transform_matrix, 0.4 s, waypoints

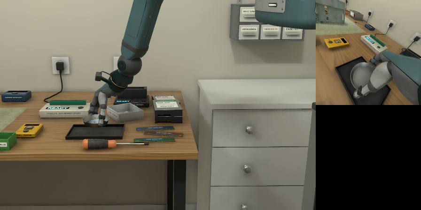R 579 -376 55, 29 19 -94, 43 -90 -5, 82, tips 15 -5 125, 20 94 125, 4 91 125. Camera 378 842 444, -1 -96 -27, -100 1 0
matrix: 0.854 0.434 0.287 0.579 0.394 -0.900 0.186 -0.376 0.339 -0.046 -0.940 0.055; gripper: 0.082; thumb: 0.015 -0.005 0.125; index: 0.020 0.094 0.125; middle: 0.004 0.091 0.125

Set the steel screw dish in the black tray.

matrix: 0.854 0.433 0.287 0.579 0.394 -0.900 0.186 -0.376 0.339 -0.046 -0.940 0.026; gripper: 0.067; thumb: 0.016 0.009 0.127; index: 0.020 0.085 0.126; middle: 0.004 0.086 0.125
